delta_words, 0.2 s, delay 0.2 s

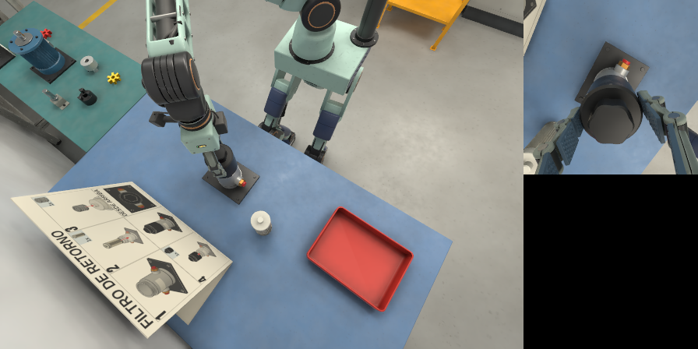R -154 559 260, 0 100 0, -16 0 99, 74. Camera 721, -7 93 35, 100 8 0

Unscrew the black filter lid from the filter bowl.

R right 0 ccw 1 close 9
